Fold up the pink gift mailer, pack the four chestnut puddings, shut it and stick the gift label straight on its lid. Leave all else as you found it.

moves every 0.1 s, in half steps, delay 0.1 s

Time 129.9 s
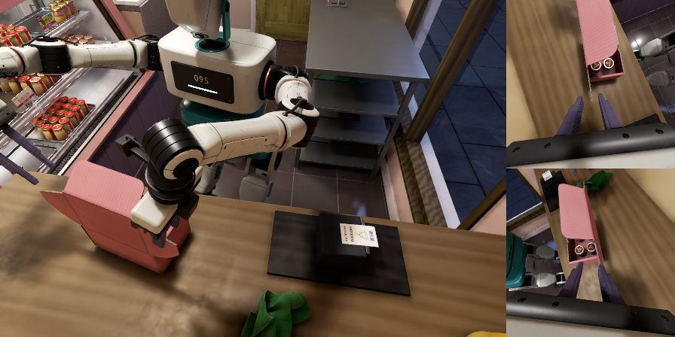C547 R379632367545589491441522422036e365598442 L456633329475596512540499591036e520597372

R473504484482456541500
R490502493
hold
hold
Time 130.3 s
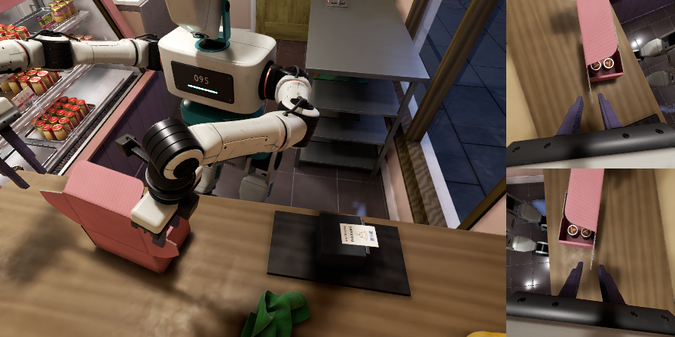C547 R375633364526596491460501408036e369594440 L456633329475596512540499591036e520597372

R510534493496500501490 L493534504496498501490
R520564487493498504500 L488564507493496502500
R518562488493498502500 L488562507493496502500
R513540491496498501500 L492540506495498503500
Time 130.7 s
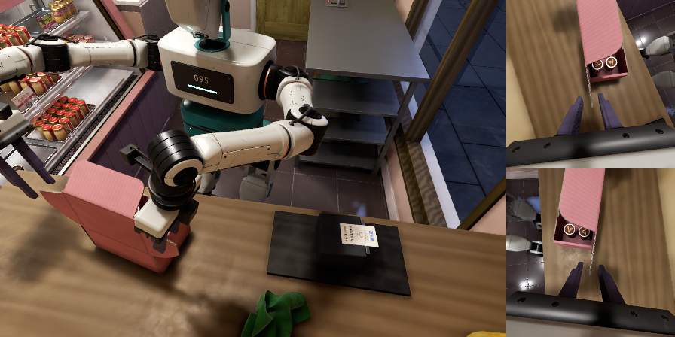C547 R377642362524596488461498408032e365597442 L454642330474596508539502592036e525602370

R507520496496498499474 L494520505
R504506499498500499500 L498506501500500500474
hold
hold
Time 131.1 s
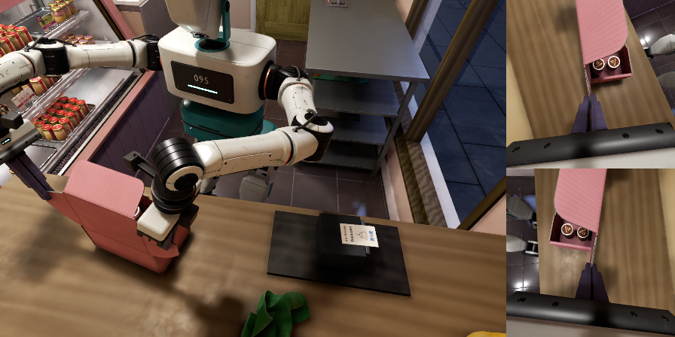C547 R379646362524596486462496408002e362600444 L453645331473596507538504592002e528605370

hold
R501500502500504500500 L502500501500496500500
R507500510500526500500e479492529 L504500514501474502500
R515500521498550499500e463488550 L505500526501450502500
R521502527498560499500e464488554 L505500535501440504500
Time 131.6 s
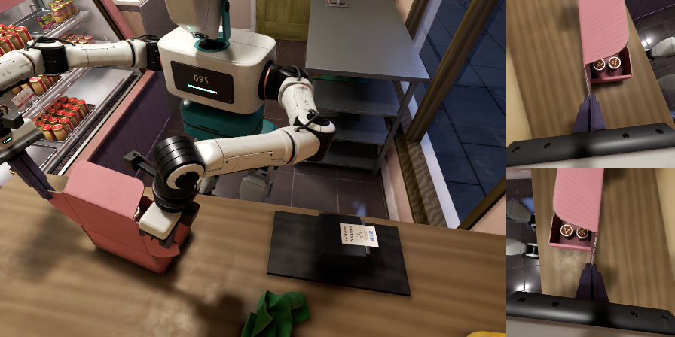C547 R380646363522596482449496414002e358599450 L454645333472596503525504597001e534605370

R524502526499560498500e474486547 L500500535501438504500e545490509
R526502524499562498500 L496500534501438504500
R529502521499562498500 L494500534501438504500
R531500515501562498500 L489500532503438503500
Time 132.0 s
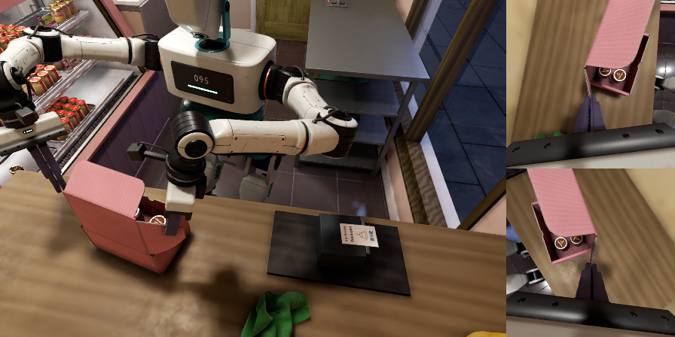C547 R384646368514595473419495442002e354597458 L454646340471595491484505599001e541603371

R530498511503562497500 L485498529504438501500
R533500507501560496500 L482498528503438503500
R534502506497560497500 L479500529501440504500
R536504506494562498500 L477502529496440505500
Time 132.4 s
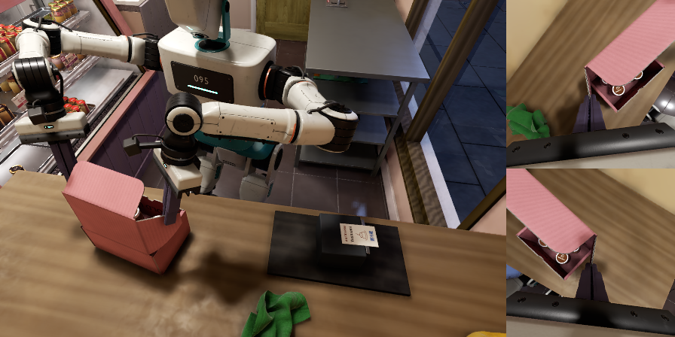C547 R391646371503595468401498484002e355592459 L451646346476595479441503581001e540600372

R536506504490560499500 L477504529493440509500
R535508502485560500500e530468482 L477508529491440510500
R533510501483556501500e532468482 L478510527488444513500
R523516509476534504500e515480498 L489516524480466513500
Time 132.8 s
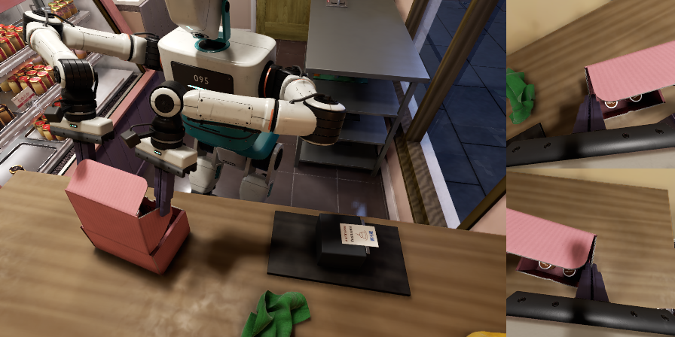C547 R399648372488592464405499530002e360586455 L446647353483592465411501546001e532595372

R512522518472512511500 L502522521473490513500
R508524521471502513500 L508524521471500513500e518496501
R507526519471500513500 L511526520471500513500
R506526516471502513500 L508526515471498513500
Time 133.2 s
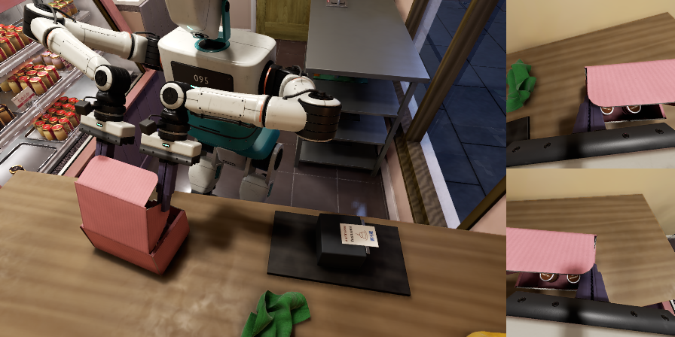C547 R403652375476582447410502544002e361583457 L446652357479582446405498533001e531594373

R504528514471502513500 L507528512472498511500
R503528511471502513500 L505528510472498511500
R502528509471502513500 L505530510469498512500
R502528507471502513500e521524454 L504530507469498512500
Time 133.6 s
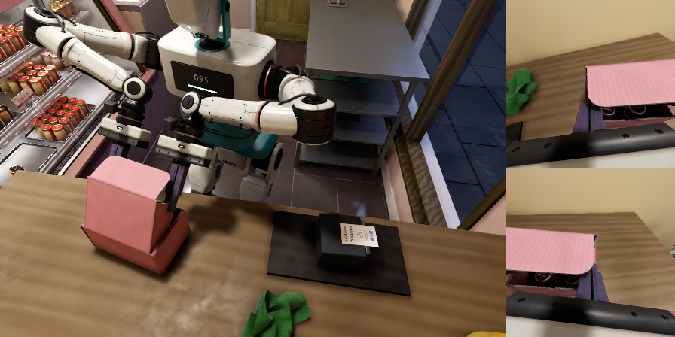C547 R404658378469565430410504543002e362586454 L447658360473565429406496533001e529597372

R502526507474502511514e526526451 L504528507474500511514
R503514505483502508500 L503516505483500508500
hold
hold
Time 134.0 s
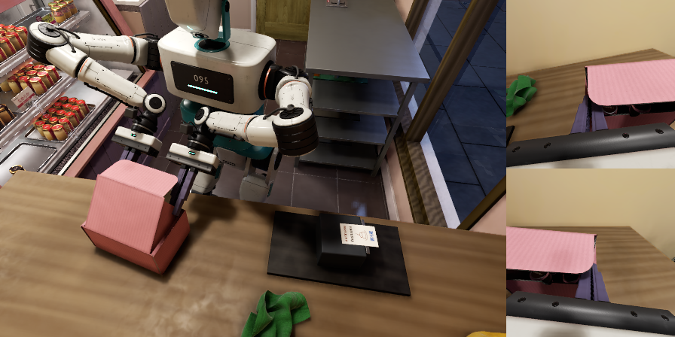C547 R405663380464547419410505543012e366591445 L448663362468548418406495534015e521602371

R500500500504500499500 L499500502502500499500
R502498507518496495500 L504498507515502490500
R503496518534494491500 L511494513530506482500
R504492522538492490500 L513492518535508481500e554468509
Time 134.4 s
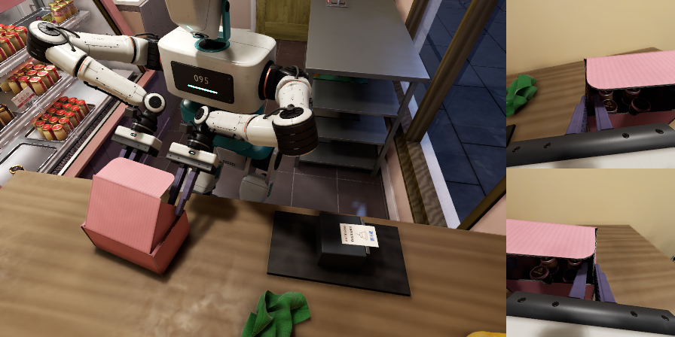C547 R405663380466553422409504542016e365590447 L448663363469552421406497534015e522601371

R505492524536492490500 L512492522532506482500
R510490532532496489500e491474539 L515490529529504485500
R512488539528500489500e496476530 L517488534529502487500
R512490537524500490500e495484524 L519488535524500490500
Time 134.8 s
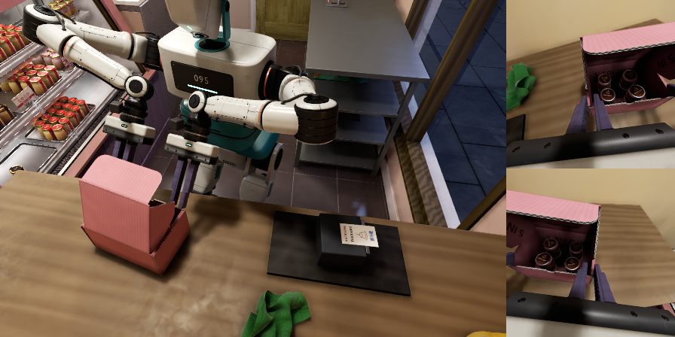C547 R406661386474574438408500538016e361583458 L451661368474573437408500538015e531595372

R502492530521500492504 L521492523521500493504
R463490529524500490500 L541498495527500499500
R428484525526496489524 L560502465535502508500
R431468507523472492500 L542506441537504517500
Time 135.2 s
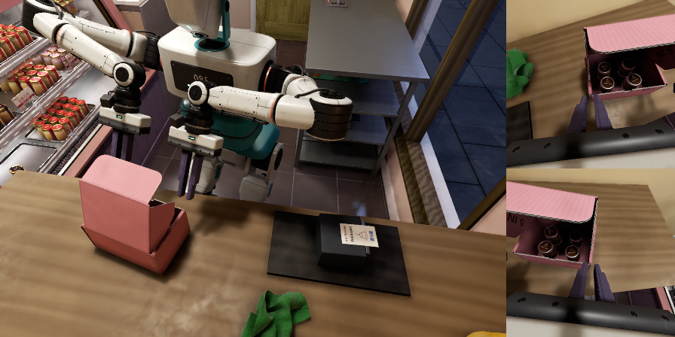C547 R404659393480585452408500538017e357582465 L457659372477585452408497538015e541595373

R450454486520446497500 L509512426535504524500
R465444469517432499500 L484516416531504530500
R478440462513428498522 L475516414530506532500
R494438463507426496500 L470514416530506532500
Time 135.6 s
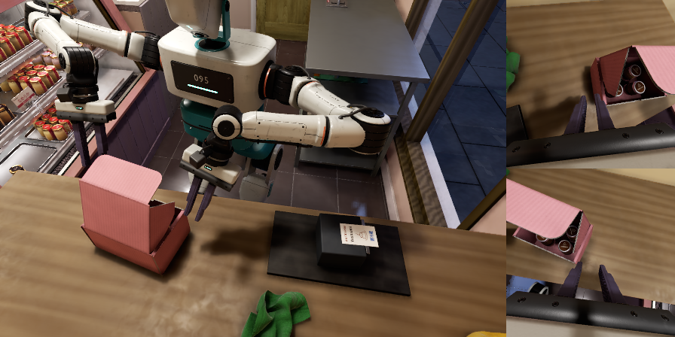C547 R392649391498593462400501505040e349589477 L461661357461589477412471537019e562608377

R506438464504424493500 L464512421529508531500e490536491
R514440465501424490500 L461510433529512531500e470534483
R523442465497426489500 L460510443529516531500
R531448463497430489500e532496432 L461508449530516532500
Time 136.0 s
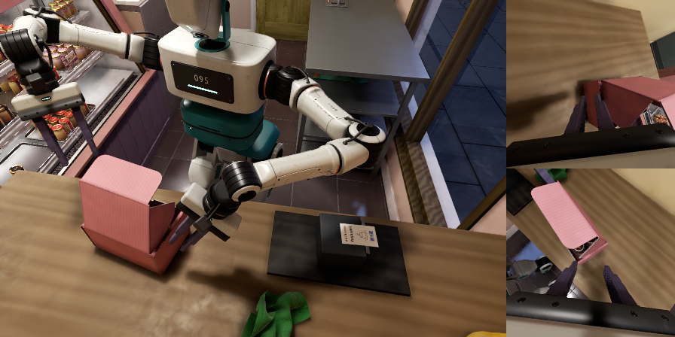C547 R393635383523593472413507451062e350591470 L454664340440580501424443532019e559617375

R540458462497436489500e540496424 L462506452529516529500
R551476461496454491500e541500431 L464506458526514526500
R557494460496472491500e537504442 L468506468522512523500
R564500458496480491500e541504445 L467508476519510520500
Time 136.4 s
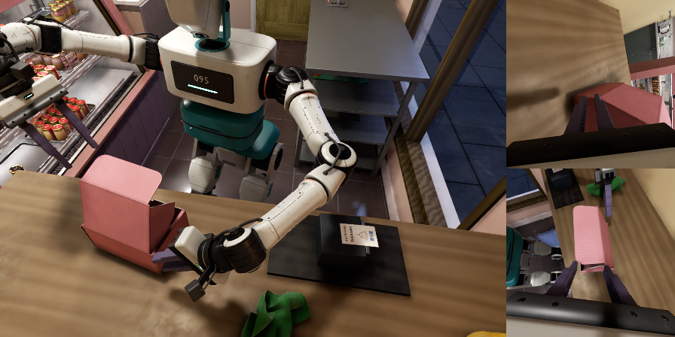C547 R402626375542590485445512418062e358591454 L445665329426562526443422525019e543626370

R574504453496478491500 L450522492513506514500
R576508453496478491500 L433538510506502508500
R550506471 L426548525
R515500492499498498500 L433544529
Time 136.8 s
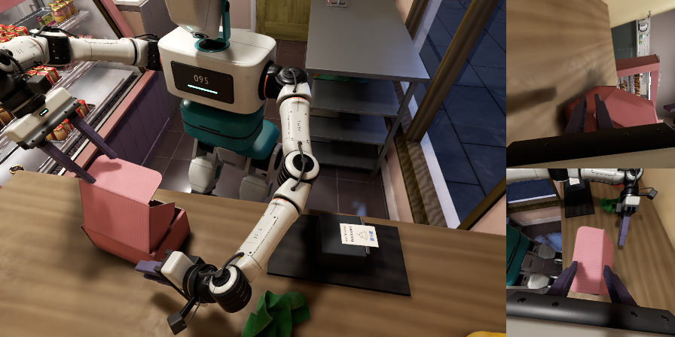C547 R418627365550586492461514409062e369593441 L434670328422550537454413519019e524632369

R498498499498500499500 L461526520
L488508505
hold
hold
